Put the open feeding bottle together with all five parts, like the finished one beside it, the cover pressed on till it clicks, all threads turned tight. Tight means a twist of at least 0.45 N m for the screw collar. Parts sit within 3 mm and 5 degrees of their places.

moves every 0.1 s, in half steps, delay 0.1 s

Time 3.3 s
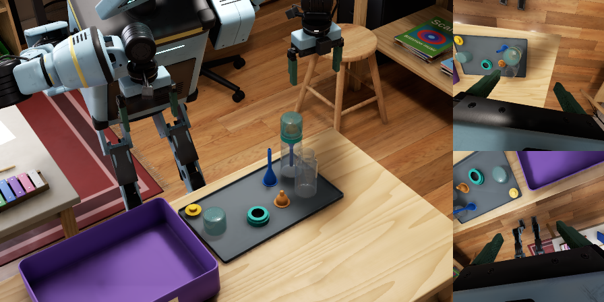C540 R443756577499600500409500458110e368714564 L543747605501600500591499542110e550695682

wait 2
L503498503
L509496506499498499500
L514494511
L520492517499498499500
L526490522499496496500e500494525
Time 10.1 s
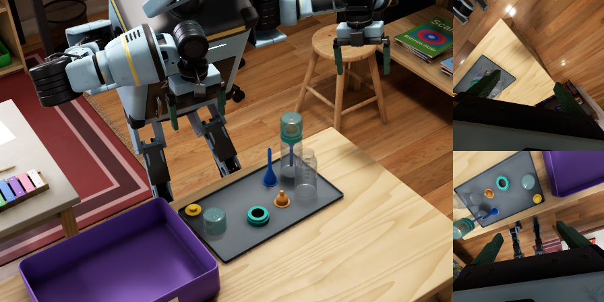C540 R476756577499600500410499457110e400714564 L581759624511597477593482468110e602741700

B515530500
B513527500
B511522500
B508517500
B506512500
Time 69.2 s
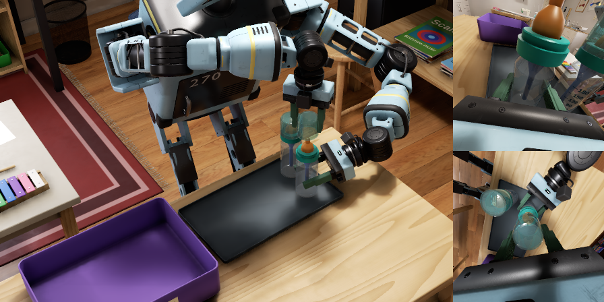C540 R536768580499600499593501463052e460709577 L532808580407526475474500597057e607782666

hold
hold
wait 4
R500520500500500500510
R503540500
R500546500
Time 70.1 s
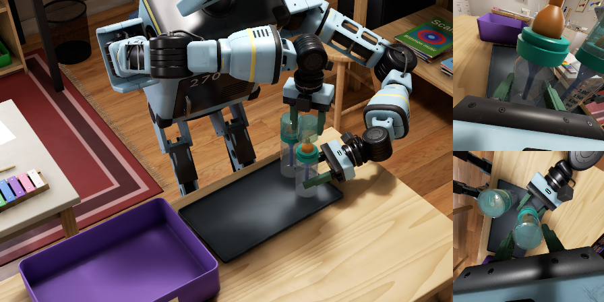C540 R536772580499600499593501463061e460710576 L532808580407526475474500597057e607782666

R500542500
R501528499
R501526499497500500491
hold
hold
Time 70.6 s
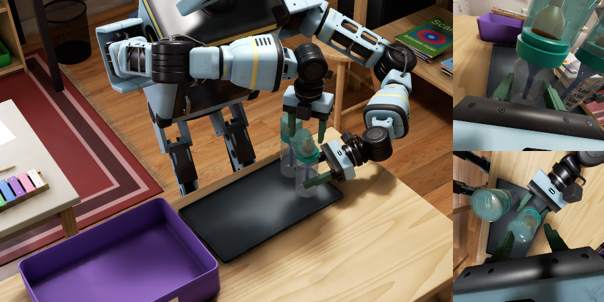C540 R536776581497600500593503463055e461712575 L532808580407526475474500597057e607782666

R507524496
hold
hold
R507514496
R507504496
R507496496
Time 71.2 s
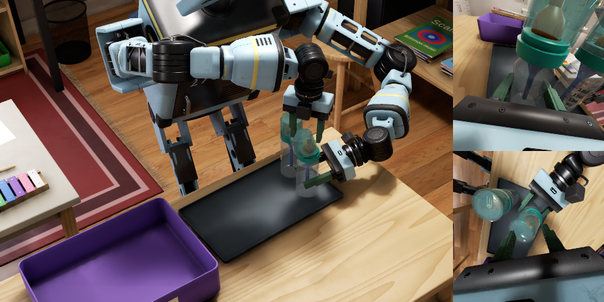C540 R536776581496600500593504463054e461712575 L532808580407525475474500597057e607782666

R504490499
R504484501499500496500
R503482503500500497525
R501484504500500497500
R501488504
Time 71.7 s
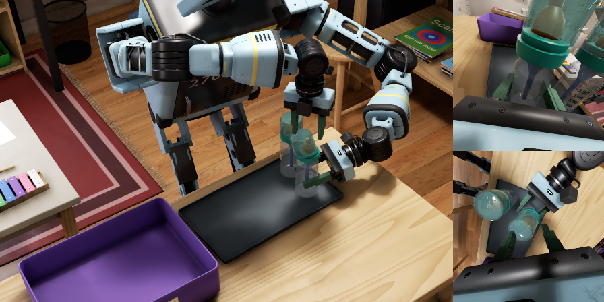C540 R537773581498600499593501463067e460711576 L532808580407526475474500597057e607782666

R500492503501500499500
hold
hold
hold
hold
R493502502497500489500
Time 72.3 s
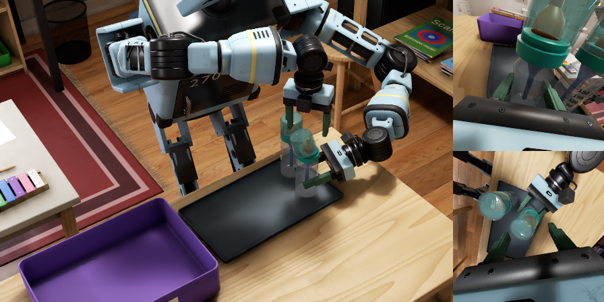C540 R537771581499600500593501463078e460710576 L532808580407526475474500597057e607782666

R486504503494500475500
R477506503491500463500
R477510506490500459500
R487524504494500472500
R501534501497500486500
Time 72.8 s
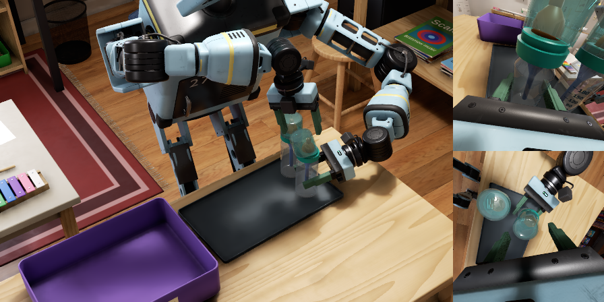C540 R532774582527596494589473464078e442708569 L532808580407526475474500597057e607782666

R510538498
R510532498
R507520498
R503508500500500500475
hold
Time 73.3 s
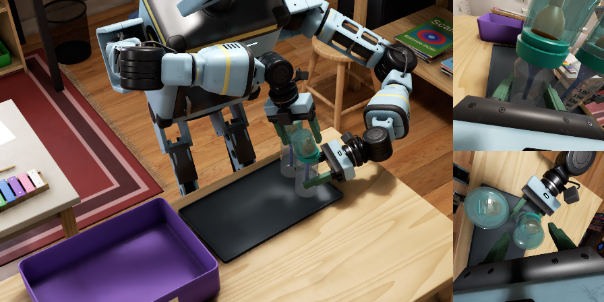C540 R534781582530595493588470464077e444711568 L532808580407526475474500597057e607782666

R500502500
hold
hold
R499500499500500500496
hold
hold
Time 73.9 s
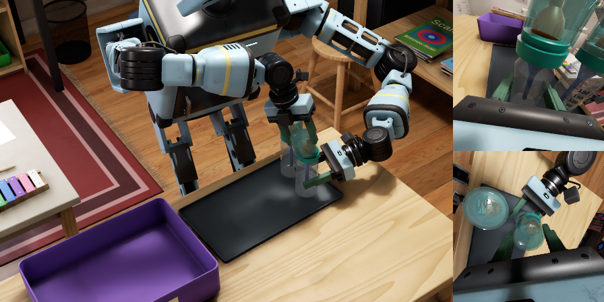C540 R534781582530595493588469464056e444711568 L532808580407526475474500597057e607781666

hold
R500498500
R500494500501500504500
R501490499504500516500
R506488497506500525500
R513492498507500530500
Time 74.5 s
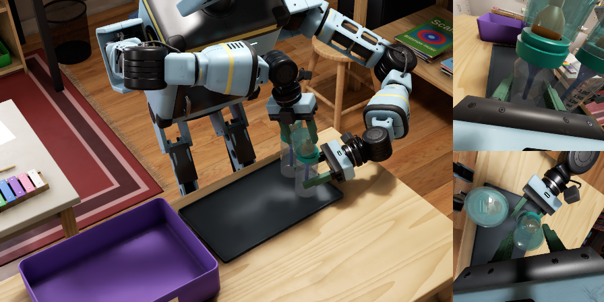C540 R534780582523597495590477464056e446711569 L532808580407526475474500597057e607782666

R513496498507500530500
R510498498506500525500
R507500498504500518500
R504502499502500510500
hold
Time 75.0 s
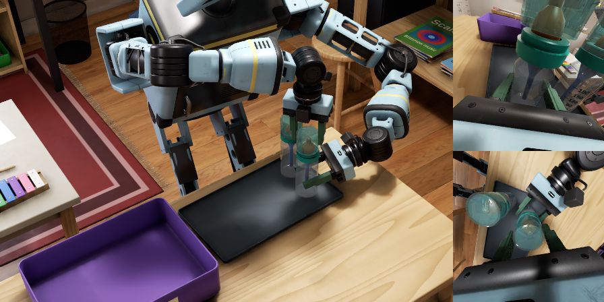C540 R537779581500600500593500463056e460714574 L532808580407526475474500597057e607782666

hold
hold
hold
R501504501
R501510501501500501500
R501514501
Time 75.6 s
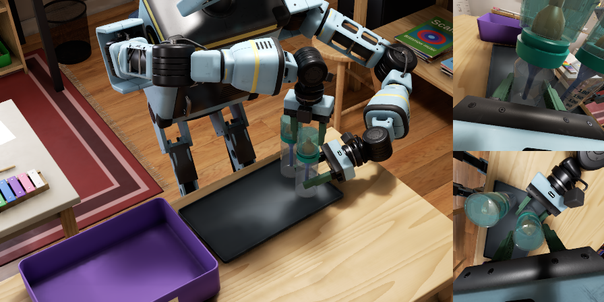C540 R537780581499600500593501463056e461714574 L532808580407526475474500597057e607782666

R500512500
R500508500
hold
hold
R500502500500500500512
hold
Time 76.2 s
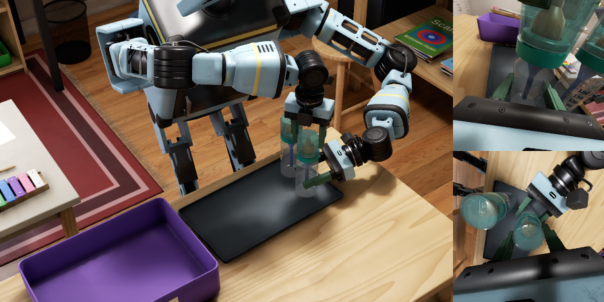C540 R537782581499600500593501463056e461715574 L532808580407526475474500597057e607782666

hold
hold
R500490500
R500476500
R499466499
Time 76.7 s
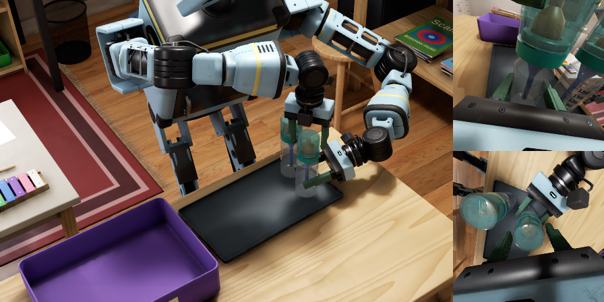C540 R537780581499600500593501463068e461714574 L532808580407526475474500597057e607782666

R497464500
R499472501
R500486500
R500496500
hold
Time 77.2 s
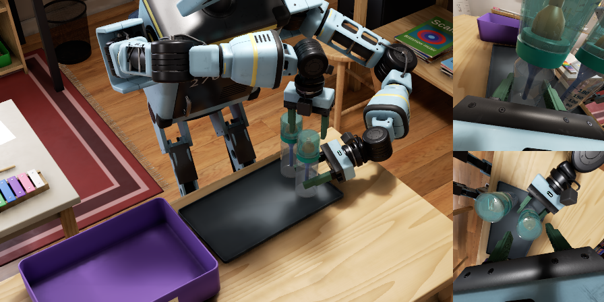C540 R537774581499600500593501463068e460712575 L532808580407526475474500597057e607782666

R500500500499500499460
R500500500499500499460
R500500500500500500460
R500500500501500501474
hold
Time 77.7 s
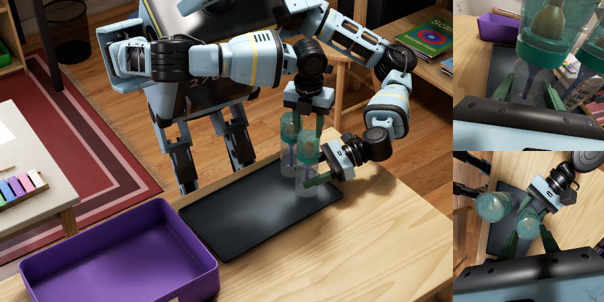C540 R537774581499600500593500463037e460711575 L532808580407526475474500597057e607782666

hold
hold
R500506500
R500512500
R500516500
R500516500
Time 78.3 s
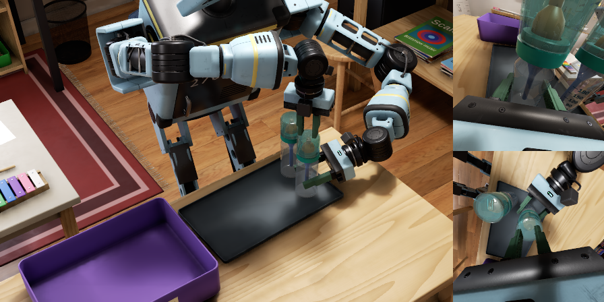C540 R537775581499600500593501463025e460712575 L532808580407526475474500597057e607782666

R500522500
R500528500
R501530499
R501532499501500499500
R503534500
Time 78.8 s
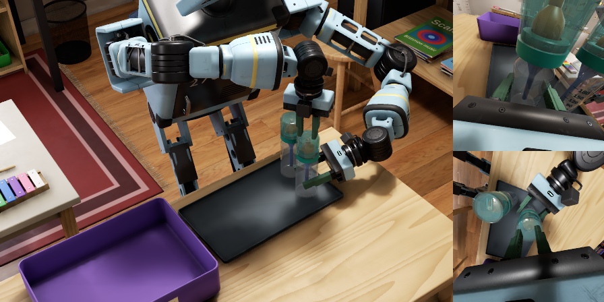C540 R537775581499600500593501463026e460712575 L532808580407526475474500597057e607781666

hold
hold
R503510500e499496501
R503486500 L500498500499500501516
R500454500
R494426503500500497509 L500500500
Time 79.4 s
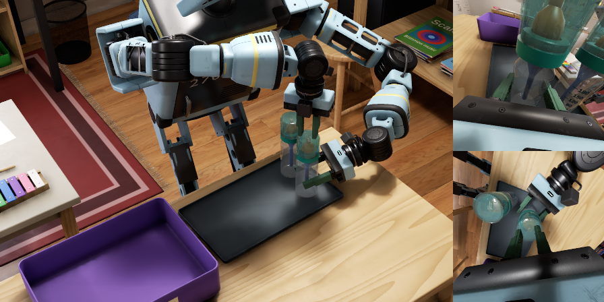C540 R537773581499600501593501463025e460710576 L532808580407526475474500597065e607782666

R478432512
R458454520500500500526 L503500500
R431472531 L520500505
R414482539500500500512 L540500511
R425488536 L561500515
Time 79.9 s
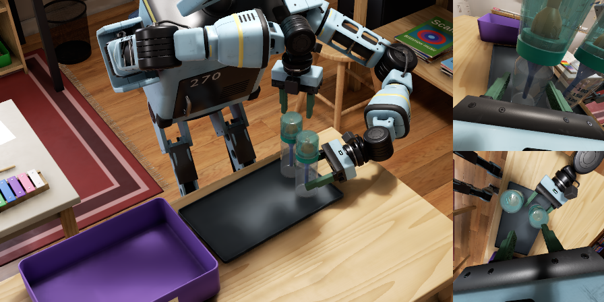C540 R525759586500600500593500463059e446701575 L535808581407526475474500597073e608781668

R448494525 L574494519
R475500512e480504492 L577478519
L565458516
L548456511
L531464508
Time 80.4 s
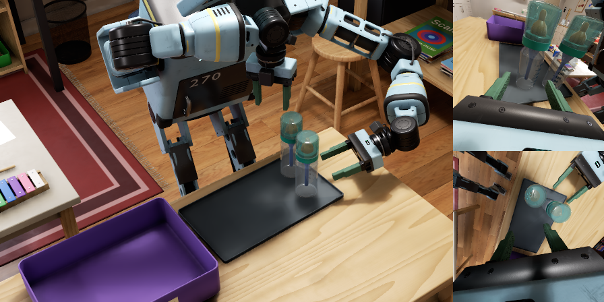C540 R516758591500600500593500463060e440700574 L552803585407526474474500596073e611777675

L514480505
R500500500
hold
hold
hold
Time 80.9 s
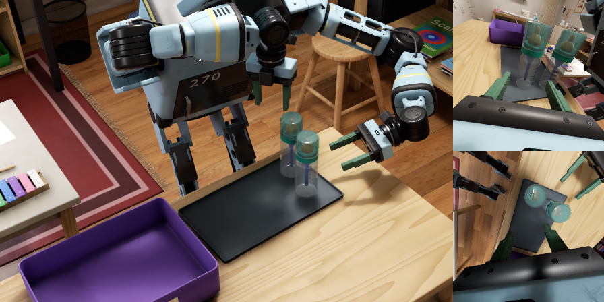C540 R516758591500600501593500463060e440700574 L556798586407526475474500597073e613775677

hold
hold
hold
hold
hold
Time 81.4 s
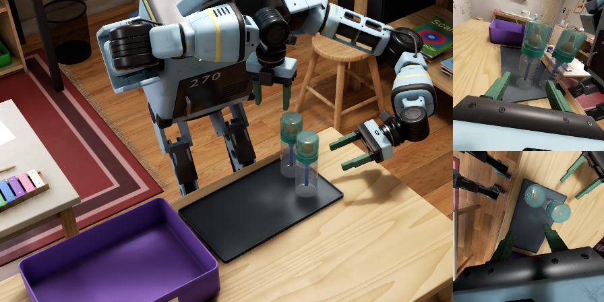C540 R516758591500600501593500463060e440700574 L556798586407526475474500597073e613775677

done
